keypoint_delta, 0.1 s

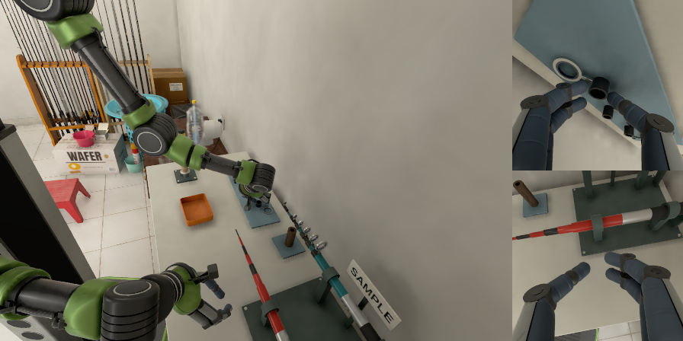R -27 572 266, 61 78 16, 28 -2 -96, 18, tips 0 -18 145, 12 17 146, -12 17 146. L 74 714 736, 33 86 38, -92 20 34, 25, tips 0 21 145, 12 -21 147, -12 -21 147. Base. Camera 747, 5 61 79, 100 -9 0

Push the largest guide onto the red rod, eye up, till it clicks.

R500500500499500504501500495t500500500i500500500m500500500 L500503499506498498493501503t500496500i500505500m500505500 B500500500
